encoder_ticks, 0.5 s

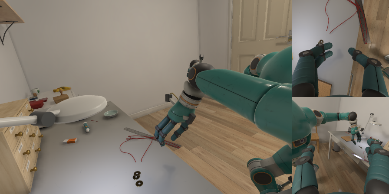R joints 57 44 15 122 126 -79 42, 393 -109 218, -17 98 -7, 95 18 24, 126, tips 0 -75 146, 12 74 147, -12 74 147. L joints 90 95 -40 130 -101 77 -69, 521 267 93, 48 -7 -87, -60 -75 -27, 39, tips 0 29 146, 12 -28 146, -12 -28 147. Torso joints 270. Camera 418 726 395, 31 -90 -30, -95 -29 -13
2696,2553,2222,3440,3486,1150,2522,126,0,-75,146,12,74,147,-12,74,147,3067,3133,1591,3529,904,2925,1260,39,0,29,146,12,-28,146,-12,-28,147,270

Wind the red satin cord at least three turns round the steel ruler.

2694,2552,2222,3440,3486,1149,2520,126,0,-75,146,12,74,147,-12,74,147,3226,3103,1450,3547,877,2977,1282,39,0,29,146,12,-28,147,-12,-27,147,271
